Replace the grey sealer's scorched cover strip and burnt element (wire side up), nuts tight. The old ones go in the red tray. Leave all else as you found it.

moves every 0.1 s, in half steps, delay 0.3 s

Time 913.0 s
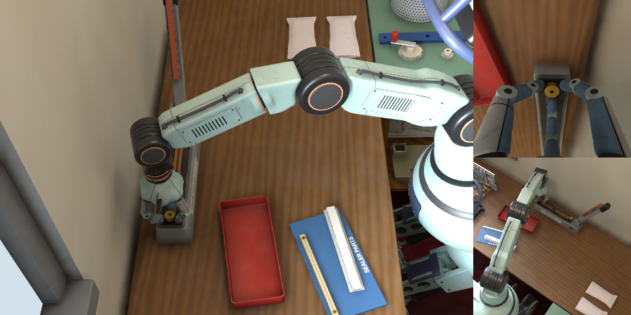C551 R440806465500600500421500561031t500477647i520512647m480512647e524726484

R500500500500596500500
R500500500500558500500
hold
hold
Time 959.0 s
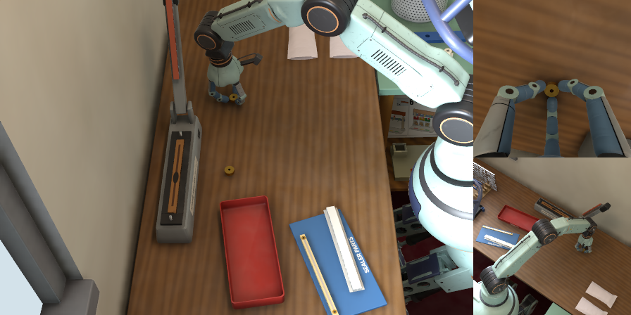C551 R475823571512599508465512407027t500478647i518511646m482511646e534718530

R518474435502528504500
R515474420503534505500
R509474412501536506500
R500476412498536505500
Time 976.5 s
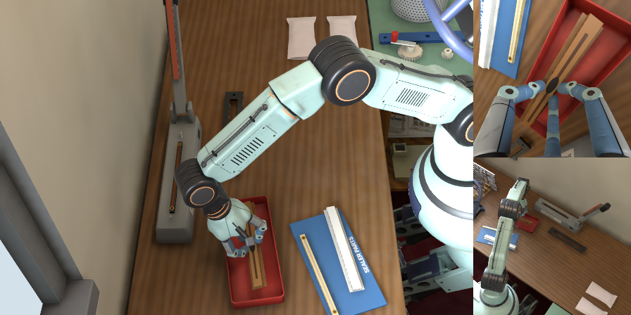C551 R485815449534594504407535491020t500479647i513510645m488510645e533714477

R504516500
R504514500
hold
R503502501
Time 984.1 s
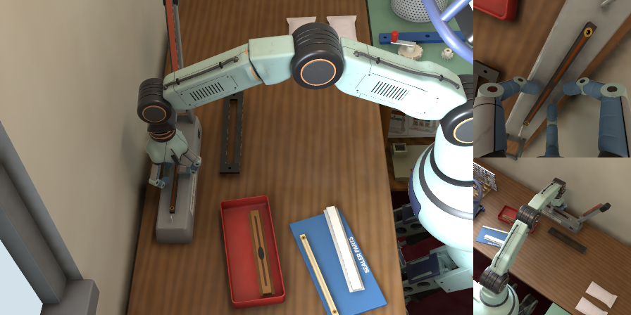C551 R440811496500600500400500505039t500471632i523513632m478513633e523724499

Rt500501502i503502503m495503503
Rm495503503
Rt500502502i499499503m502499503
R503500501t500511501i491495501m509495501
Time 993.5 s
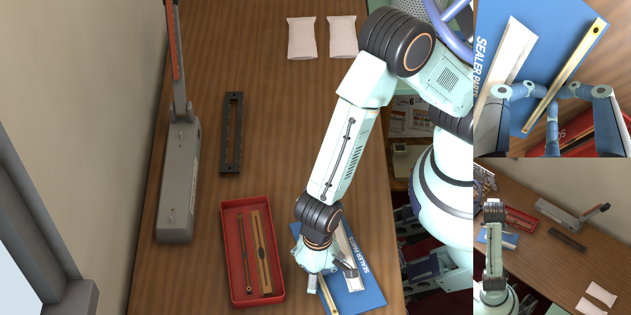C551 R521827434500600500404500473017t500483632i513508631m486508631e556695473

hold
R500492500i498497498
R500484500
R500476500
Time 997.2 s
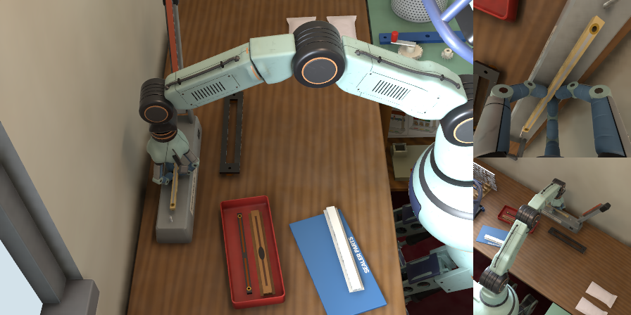C551 R441811496500600501400500505014t500483633i512507632m488508632e524723498

R500510500
R500510500
R500510500
hold
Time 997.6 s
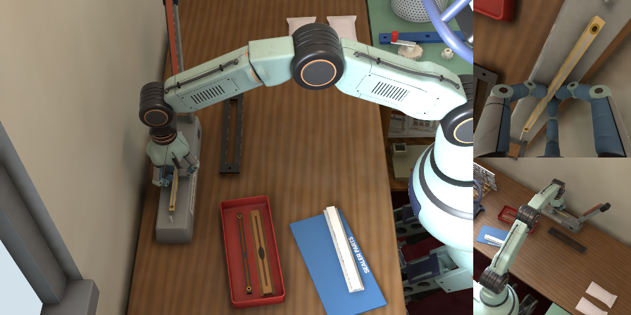C551 R441812496500600501400500507014t500483633i512507632m488508632e524724498

hold
Ri499498499
R500498500t500501500i500499500m500499500
Rt500499500i501501500m499501500
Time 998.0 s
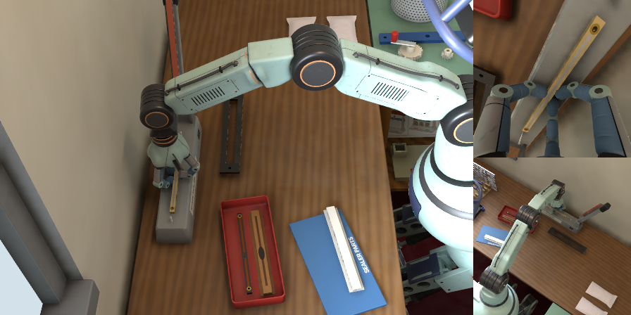C551 R441814496500600501400500507014t500484633i512507632m488508632e523724498

R500494500t500497500i503502500m497502500
R499486498t500495500i505503500m495503500
R499478498t500493499i508504500m493503500
R500474500t500496500m494502501
R500476500
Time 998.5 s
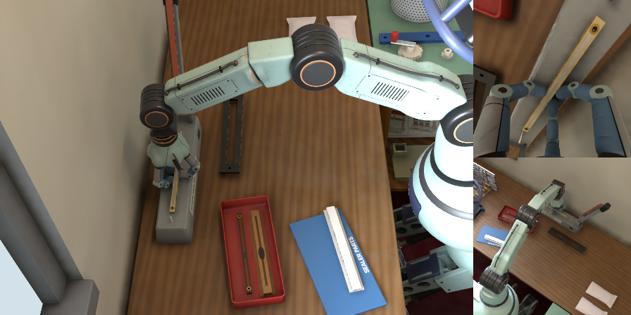C551 R441814496500600501400500507016t500482633i512508632m488509632e523724498

R500486500i502500501
R500494500
hold
hold
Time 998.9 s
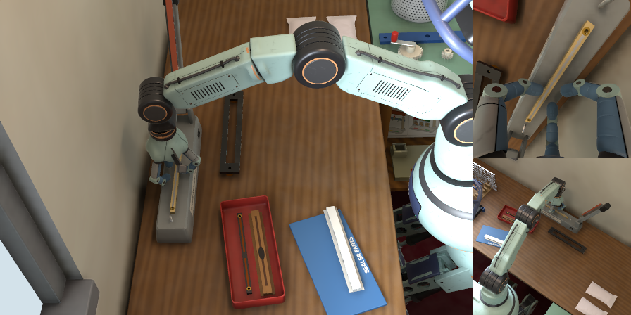C551 R441808496500600501400500507030t500476633i520512632m481511632e524723498

R514492493
R527482486500498500500
R530476485
R529478485500498500500
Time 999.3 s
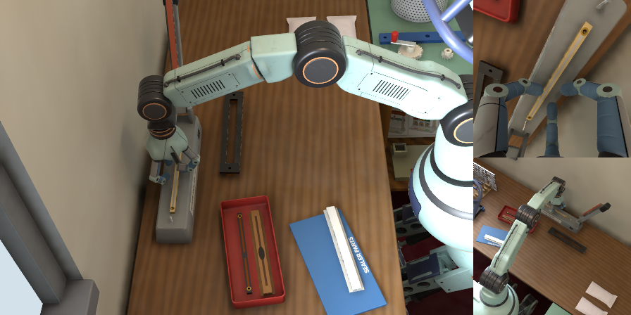C551 R441808496500600501400500507031t500476633i521511633m480511633e525722498

R516488492
hold
hold
hold
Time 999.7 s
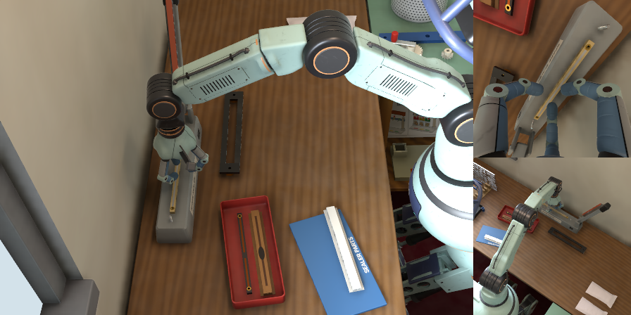C551 R447803493500600501400500505031t500476633i521511633m480511633e530715497

Rt500493506i506504506m494504506
Rt500477513i521513514m478513514
Rt500460515i536521515m463521515
Rt500454508i543525508m457525508
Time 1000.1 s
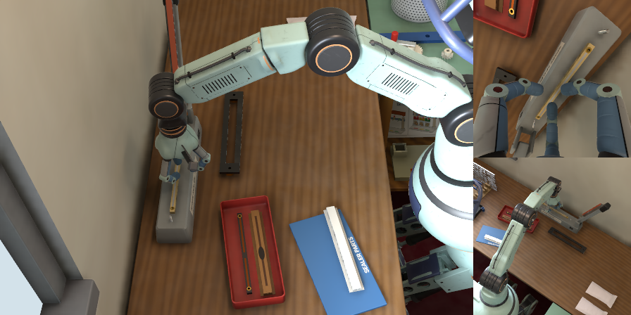C551 R447803493500600501400500505031t500476633i521511633m480511633e530714497

Rt500463501i533519500m467519501
hold
Rt500491498i507504498
hold
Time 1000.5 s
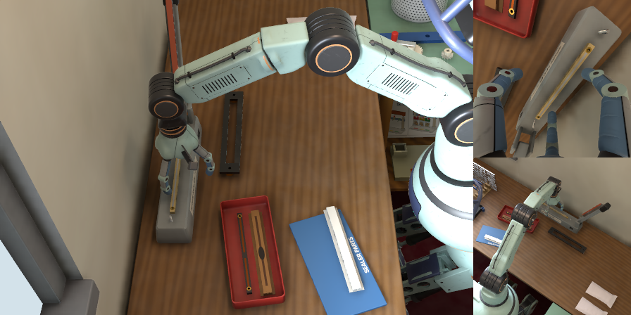C551 R447803493500600501400500505120t500433649i559534649m441534649e530714497

R504500498t500505500i495497500m505497500
R521502489t500516500i489494500m510494500
R541502479500498500500t500514500i490494500
R556502469500496500500i491495499m509495499
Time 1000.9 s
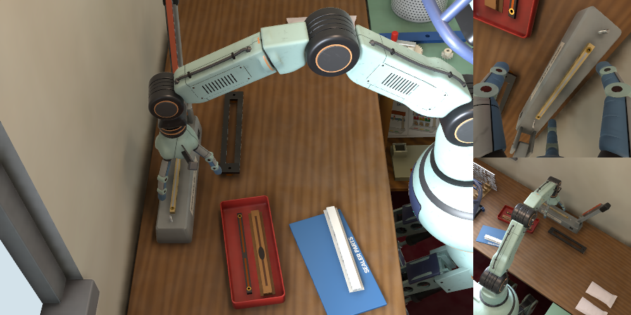C551 R447803493500600501400500505142t500419647i571541646m429541647e530714497

R565502465500496500500t500504500i490494500m509495500
R573504463499496498500t500503500i490494500m509495500
R577504461499496498500t500504500i489494500m510494500
R576504459500496500500t500506500i490494500m509494500
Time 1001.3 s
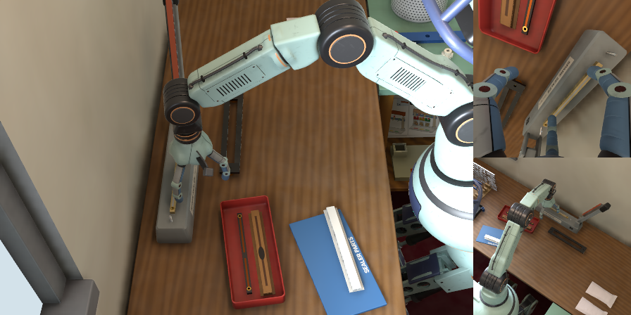C551 R457803488499600501400499503119t500434647i558534647m441534647e536708496

R576504459500496500500t500507500i490494500m510494500
R577504461499494498500t500508500i490494500m510494500
R577504461499494498500t500508500i491495500m510494500
R576504459499496498500t500508500i496498500m504498500
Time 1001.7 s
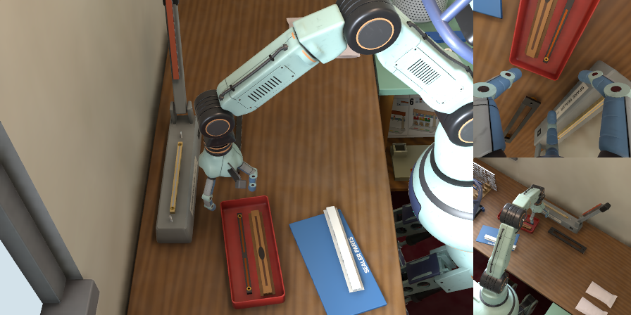C551 R474804479499600501400499500097t500439647i546527647m452527647e546698493

R576504459499496498500t500509500i496498500m505498500
R576504459499496498500t500509500i498499500
R578506460499496498500t500501499i496497499m505497499
R578506460499496498500t500508499i487492497m514492497
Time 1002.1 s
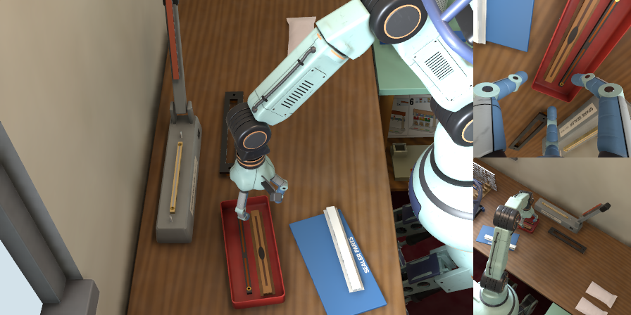C551 R491805470499600501400499496077t500449647i538522647m461522647e556691492

R576504459499494498500t500504499i496497499m504497499
R576504459t500514498i488493497m512493497
R577504461497496499500t500501501i507504502m493504502
R577504461497494499500
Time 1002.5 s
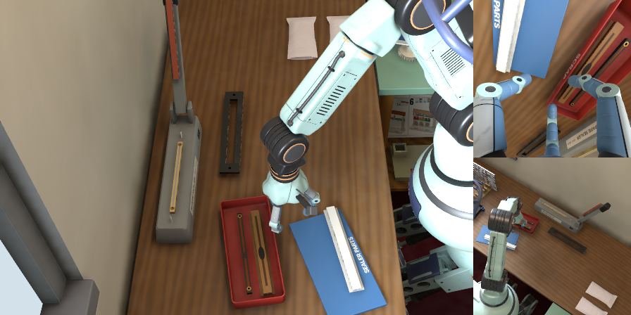C551 R508806461500600501400500493059t500457646i530517645m470517646e565686491

R576504459t500495501m491505502
R572504461499496498500
R567504464
R557504471499496498500
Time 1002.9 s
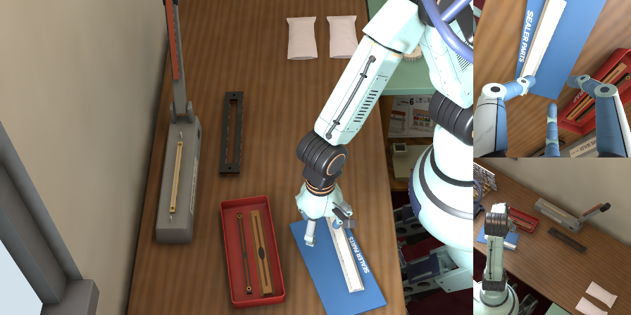C551 R526807452499600500401499489061t500460647i533519647m467519647e572683491

R545504477
R527502486
hold
hold
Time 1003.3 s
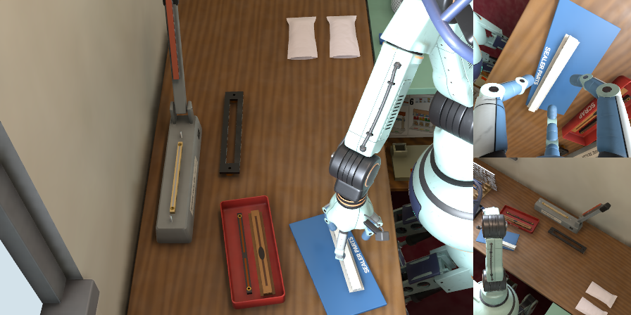C551 R539808445500600500401500486066t500459647i535520647m465520647e576681490

hold
R487512514500498500500t500510500i495498500m505497500
R473528527500496500500
R471544531500496500500t500505500i495497500
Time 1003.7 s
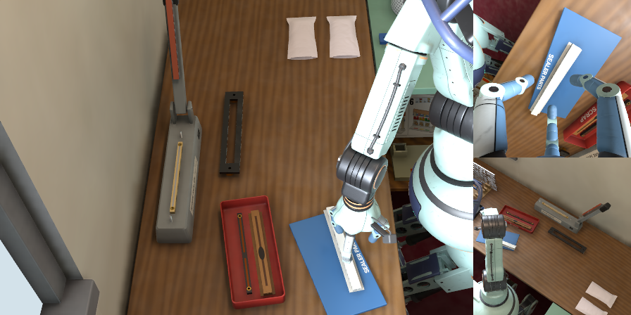C551 R541808444500600500401500486066t500459646i535520647m465520647e577681490

R476554523500496500500t500503500i495497500m505497500
R487546514i497498499m503498499
R496532505t500510497i489494496m511494496
R500524500501500502500t500504499i494497498m506497498
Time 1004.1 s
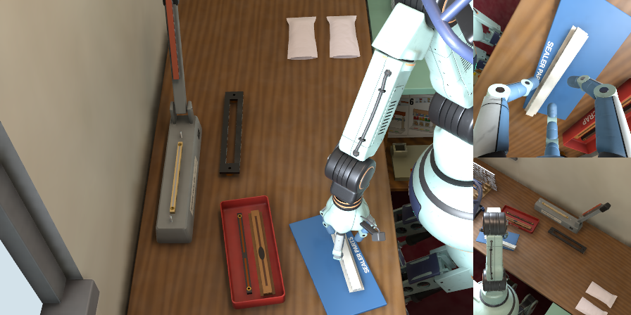C551 R536816449500600500401500484053t500467647i531518647m469518647e573683488

R500520500t500510497i487492496m513492496
R500510500t500495502i504502502m496502502
hold
Rt500493502i509504503m491504503
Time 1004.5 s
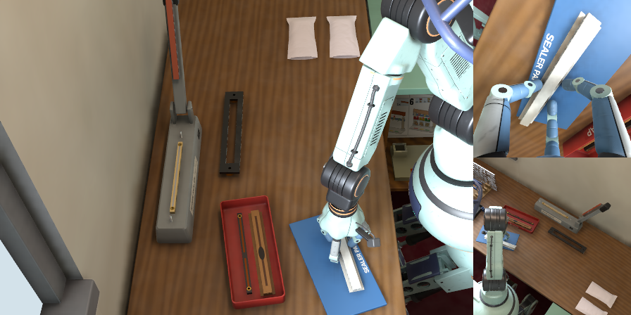C551 R535823450500600500401500483037t500474645i523513644m477513644e567686484

Rt500493502i505503502m495503502
Rt500500501i500500501m500500501
R503500501t500510501i491495501m509495501
R504494503t500511500i490494500
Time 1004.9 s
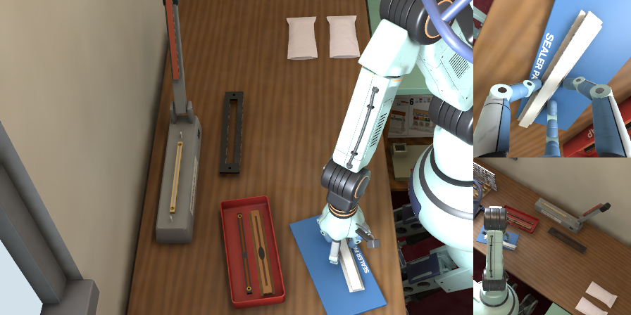C551 R535823450500600500401500483042t500471646i525515646m475514646e566686484

Rt500512500i490494500m510494500
Rt500503498i498497498m503498498
Rt500505497i496496496m505496496
R500502500m503495496
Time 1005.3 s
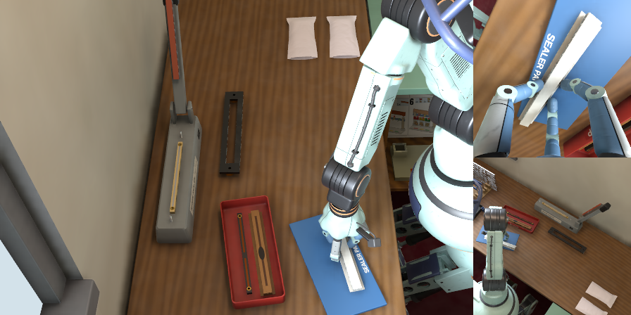C551 R536822450500600500401500483031t500476648i519513648m480513648e567686484

Rt500508498i493495497m507494497
R500502500m505496499
Rm505496499
hold
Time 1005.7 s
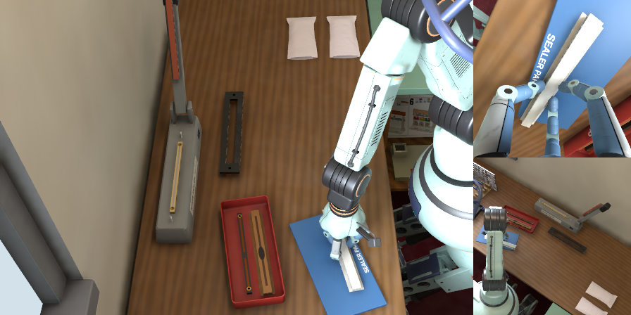C551 R536822450500600500401500483024t500478646i516510645m484510645e567686485

Rm504495498
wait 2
R500494500
R502486499i498495499m503495498
R502480499
